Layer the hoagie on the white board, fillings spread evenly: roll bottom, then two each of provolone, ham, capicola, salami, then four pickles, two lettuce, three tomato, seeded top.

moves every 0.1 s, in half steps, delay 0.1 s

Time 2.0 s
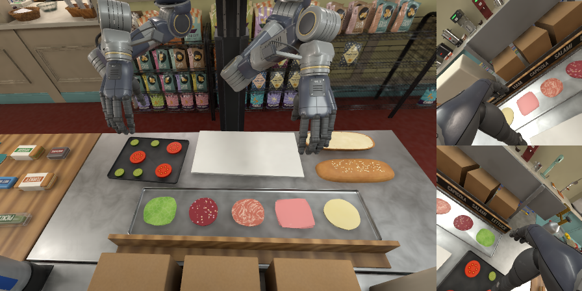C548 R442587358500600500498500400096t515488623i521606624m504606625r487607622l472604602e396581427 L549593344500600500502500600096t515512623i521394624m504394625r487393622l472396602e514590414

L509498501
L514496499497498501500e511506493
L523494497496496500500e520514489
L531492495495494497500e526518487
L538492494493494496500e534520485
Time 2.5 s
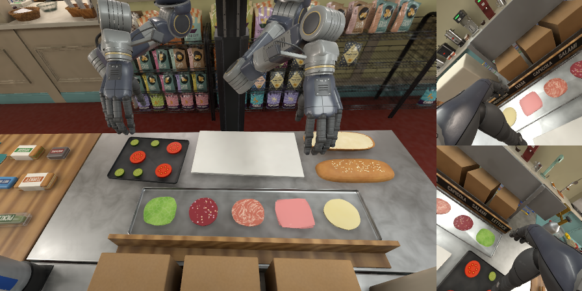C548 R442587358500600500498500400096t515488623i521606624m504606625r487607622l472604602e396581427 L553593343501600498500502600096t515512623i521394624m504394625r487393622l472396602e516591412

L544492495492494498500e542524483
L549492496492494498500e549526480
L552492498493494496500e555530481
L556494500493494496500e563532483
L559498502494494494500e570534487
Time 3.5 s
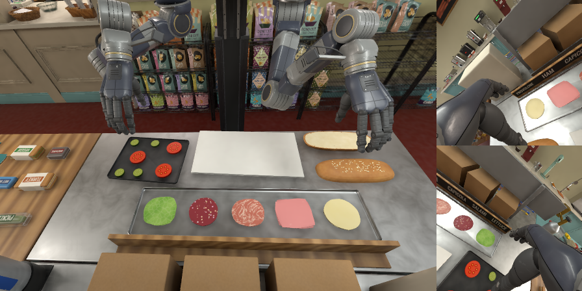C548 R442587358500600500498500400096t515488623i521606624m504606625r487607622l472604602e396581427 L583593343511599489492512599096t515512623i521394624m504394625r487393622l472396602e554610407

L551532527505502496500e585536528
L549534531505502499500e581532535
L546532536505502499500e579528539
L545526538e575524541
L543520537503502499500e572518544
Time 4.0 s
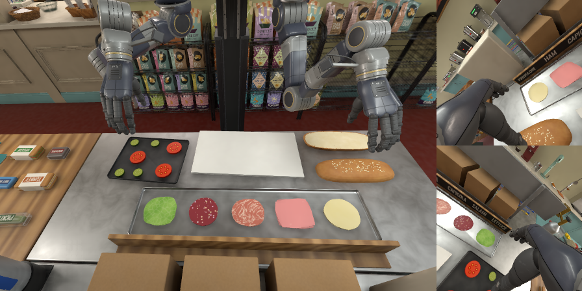C548 R442587358500600500498500400096t515488623i521606624m504606625r487607622l472604602e396581427 L595601351514599493494508599096t515512623i521394624m504394625r487393622l472396602e572617415

L543514537501504498500e566512545
L543510537499504497500e564508546
L540506535498504496500e562506549
L536506537e556504551
L533510540501504498500e551504552
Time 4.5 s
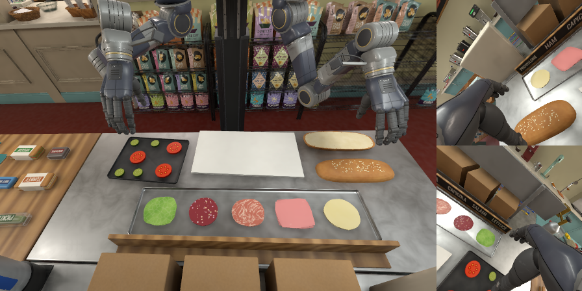C548 R442587358500600500498500400096t515488623i521606624m504606625r487607622l472604602e396581427 L606605360516598492497508600096t515512623i521394624m504394625r487393622l472396602e590621428

L527512541e546502557
L522514543503504499500e540502558
L516518544503504502500e533502558
L512522544504504505500e527502557
L507522543503504506500e521502556
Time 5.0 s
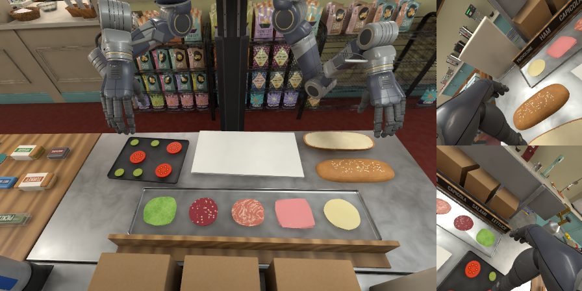C548 R442587358500600500498500400096t515488623i521606624m504606625r487607622l472604602e396581427 L612609371516599494501506600096t515512623i521394624m504394625r487393622l472396602e602622444

L504522541503504506500e517502554
L500520539505504507500e512500551
L497520537505504507500e508498546
L493518535504502509500e505500544
L493516533502502508500e505500540
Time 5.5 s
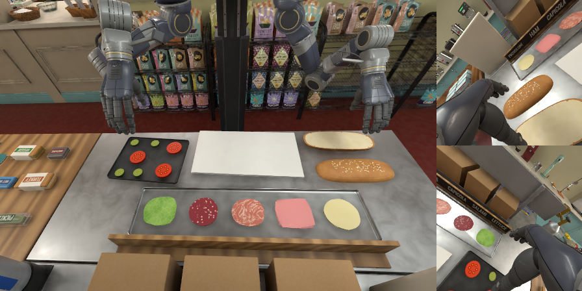C548 R442587358500600500498500400096t515488623i521606624m504606625r487607622l472604602e396581427 L612616383508600497504502600096t515512623i521394624m504394625r487393622l472396602e606622461

L492514530502502508500e502500536
L492514526503502506500e499500530
L492510521503502506500e499500522
L493508519501500505500e498500520
L494506515501500505500e500500516
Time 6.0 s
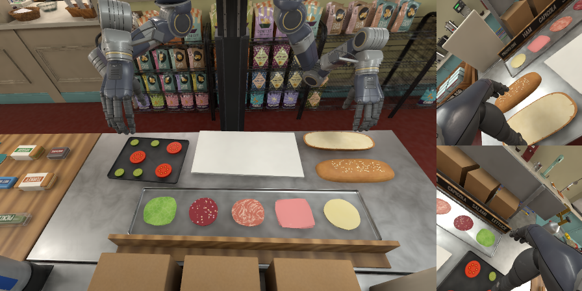C548 R442587358500600500498500400096t515488623i521606624m504606625r487607622l472604602e396581427 L610620389502600500505500600096t515512623i521394624m504394625r487393622l472396602e605622469

L497504510e501498510
L499500506
hold
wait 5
L500498504
hold
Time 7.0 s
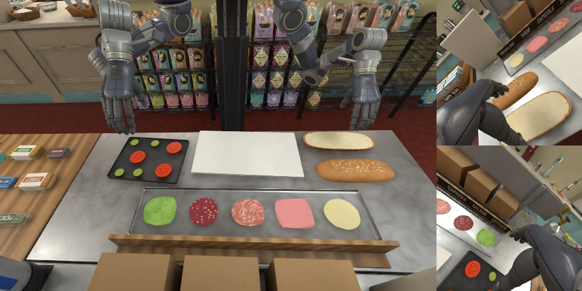C548 R442587358500600500498500400096t515488623i521606624m504606625r487607622l472604602e396581427 L609620390500600500506500600096t515512623i521394624m504394625r487393622l472396602e605622470

hold
hold
Lt500501499i500498499
Lt500508497i500491496m500495498r500498499
Lt499515492i500484491m500490494r500492495l499495497
Lt501520487i500478485m500481487r500485490l499489492
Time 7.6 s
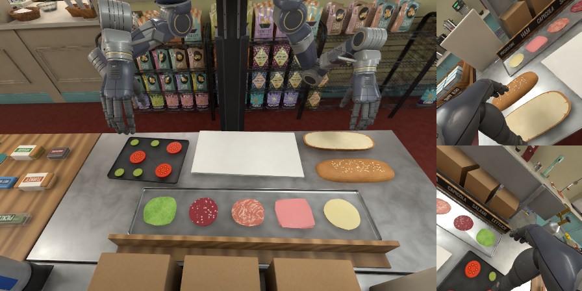C548 R442587358500600500498500400096t515488623i521606624m504606625r487607622l472604602e396581427 L609620391500600500506500600096t515519620i521389622m504389623r487391620l472395602e605622471

Lt501517486m500481486r500483488l498482484
Lt499510491i500490490m500487490l499487487
Lt499504495i500495494m500493494r500492494
Lr500494495l499496495
Lt501500500i500501501m500501501r500498498l500499499
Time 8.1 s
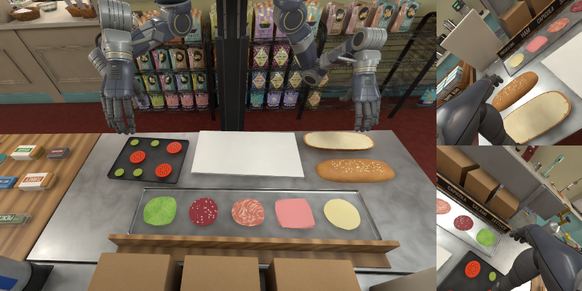C548 R442587358500600500498500400096t515488623i521606624m504606625r487607622l472604602e396581427 L609620391500600500506500600096t515536607i521371608m504370609r487373608l471380589e605622471

R490506510 Lt500493507i500511509m500511509r500511508l501506505
R475516520500502500500 Lt500488510i500512510m500512510l502510510
R456528532 L499500502t500488509i500513510m500513509r500511509l501509508
R444536541500502500500 Lt500491506i500506504m500506504r500504503l500503503
R436542546500504500500 Lt500495503i500505503m500505503r500504503l500502501
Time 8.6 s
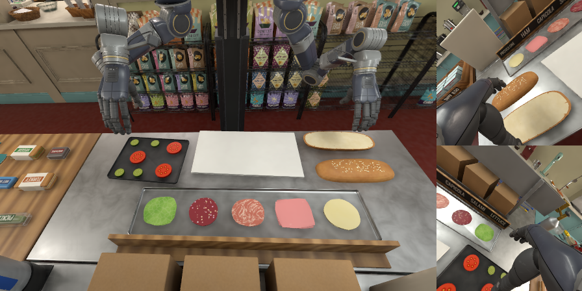C548 R435592362500600500497500400096t515488623i521606624m504606625r487607622l472604602e394585433 L609620391500600500506500600096t515525616i521383618m504383619r487383615l472388597e605622471

R435544548500504500500e490544582 Lt500496502
R435544548500504500500 Lt500502499i500504502m500501500
R434544547500504500500 Lt500494501i500508503m500505501
R434544547500504500500 L502514501t500502499i500499500m500500501
R433544549 L500536500t500495501i500501500m500501500
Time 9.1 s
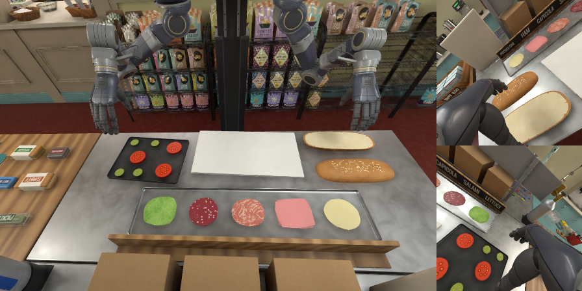C548 R417604375501600500493500400096t515488623i521606624m504606625r487607622l472604602e392598456 L609620391501600500506500600096t515519619i521391622m504388621r487386618l472389597e605622471

R435542548500504500500e521534572 L499554502t500488503i500504501m500503501e437538498
R440540544 L501566503t500501500i500498499m500499500e415546488
R448534537501504503500 L501564503499502502500t500504499e417538487
R459528532 L500550500e435526488
R475516520500502500500 L502530501t500503499e459514490
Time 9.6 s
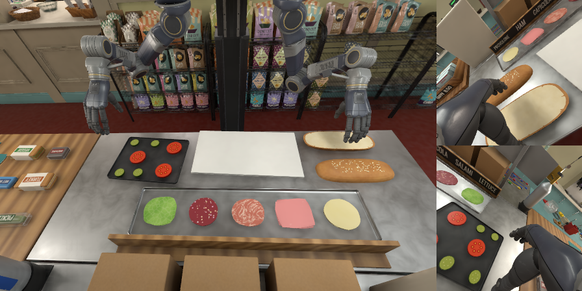C548 R401615386500600500489500401096t515488623i521606624m504606625r487607622l472604602e398608474 L609636391499600500506500600096t515518620i521388620m504387622r487386618l472389597e588632470

R491506508 L501512503501500498500
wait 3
R501498503
hold
R501496505
hold
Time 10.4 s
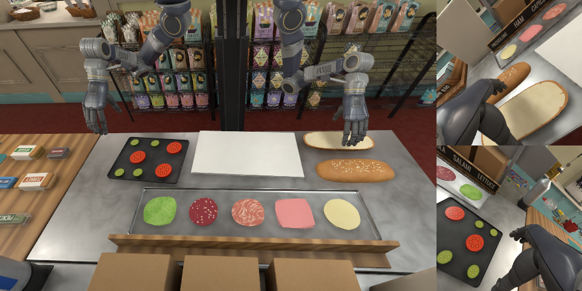C548 R399616388500600500489500401096t515488623i521606624m504606625r487607622l472604602e400610477 L609639391500600500506500600096t515520619i521387620m504386621r487386618l472389597e583633469

R501498503
hold
hold
L503516499
L505534499e463510492
L503546499e449512489
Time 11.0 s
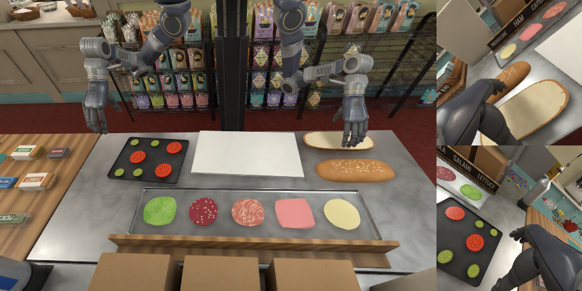C548 R399616388500600500489500401096t515488623i521606624m504606625r487607622l472604602e400610477 L610641390500600500506500600096t515520619i521387620m504386621r487386618l472389597e582634469

L500548500e451510493
L501538503
L501524503
hold
L502502501
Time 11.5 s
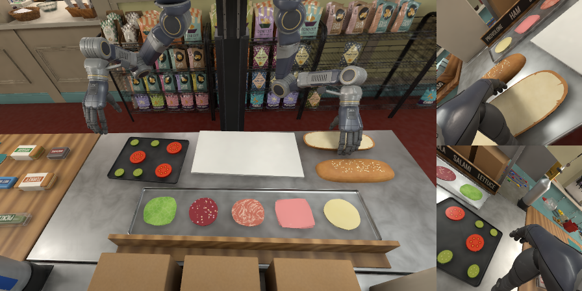C548 R399616388500600500489500401096t515488623i521606624m504606625r487607622l472604602e400610477 L610651390500600500506500600096t515520619i521387620m504386621r487386618l472389597e571636467

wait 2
Lt500495503i500505503m500505503r500504502l500505504
Lt500488506i500512506m500512504r500512504l500511508
Lt500488505i500513505m500513503r500512504
Lt500488503i500512503m500512502r500510502l500508505
Lt500492501m500506501r500506501l500503501
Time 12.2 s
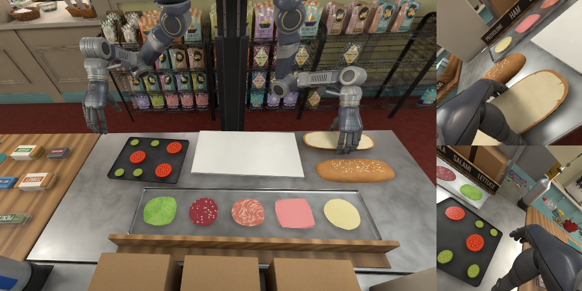C548 R399616388500600500489500401096t515488623i521606624m504606625r487607622l472604602e400610477 L610651390500600500506500600096t515510624i521397625m504397625r487396621l472398604e571636467

Lt500501500i500500501m500500501r500506500l501504502
Lt500503500i500500501m500499500r500505500
Lt500493502i500509500m500506499r500509500l500505502
L501498503t500487502i500511500m500508499r500507500
L501492503t500489502
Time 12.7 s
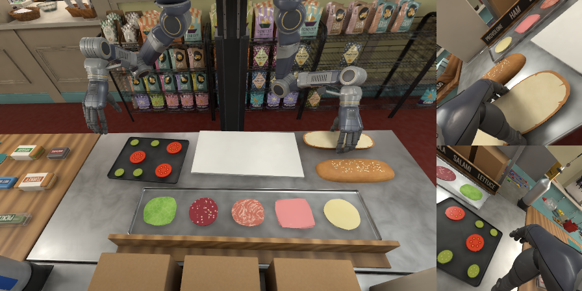C548 R399616388500600500489500401096t515488623i521606624m504606625r487607622l472604602e400610477 L610651390500600500506500600089t515507625i521403627m504402626r488405622l473405607e571636467

L502482501t500493501i500503500l500502501
L500470500t500495500i500504500m500502500r500504500l500502501
L499458502t500497500i500502500l500502501
L501442503t500500499
L502432501t500502499r500503500l500502500
